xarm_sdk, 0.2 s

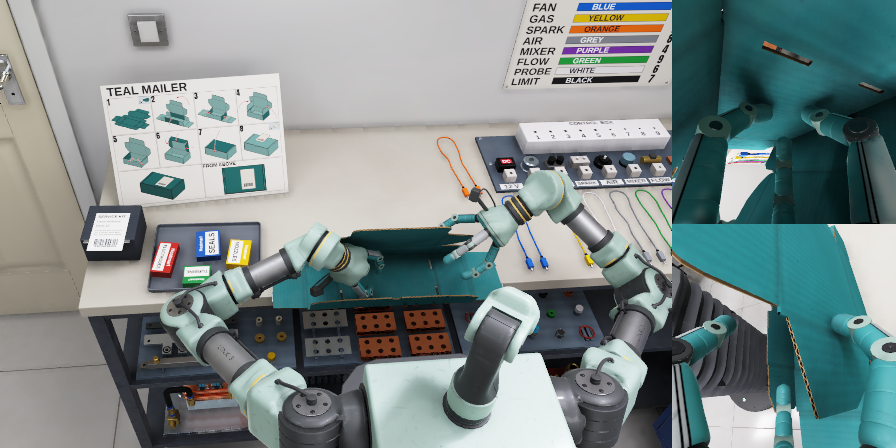R 462 -116 956, -17 78 -60, 67 -36 -65, 104, tips 0 -60 146, 53 29 147, -52 30 147. L 503 46 847, 28 -53 -80, 61 74 -28, 34, tips 0 29 149, 23 -8 147, -18 -10 146. Base. Camera -382 265 1977, 68 -10 -73, -10 -99 4
right.set_servo_cartesian([462.0, -116.3, 955.9, -132.8, -27.3, 35.5])
right.set_gripper_position(620)
right.move_thumb(0.0, -59.7, 146.4)
right.move_index(52.5, 29.1, 146.7)
right.move_middle(-51.8, 29.5, 146.8)
left.set_servo_cartesian([503.0, 46.1, 847.5, -160.7, 32.3, 151.0])
left.set_gripper_position(201)
left.move_thumb(0.0, 28.8, 148.7)
left.move_index(23.3, -8.0, 147.1)
left.move_middle(-18.3, -10.3, 146.3)
base.move(0.0, 0.0, 0.0)

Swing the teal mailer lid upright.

right.set_servo_cartesian([461.9, -116.0, 954.9, -132.6, -27.0, 35.4])
right.set_gripper_position(596)
right.move_index(46.1, 27.4, 147.6)
right.move_middle(-52.1, 29.6, 146.8)
left.set_servo_cartesian([503.5, 46.3, 846.9, -160.7, 32.3, 151.0])
left.set_gripper_position(250)
left.move_thumb(0.0, 31.8, 149.7)
left.move_index(32.1, -10.9, 150.0)
left.move_middle(-18.2, -10.2, 146.3)
base.move(-0.1, 0.1, 0.0)
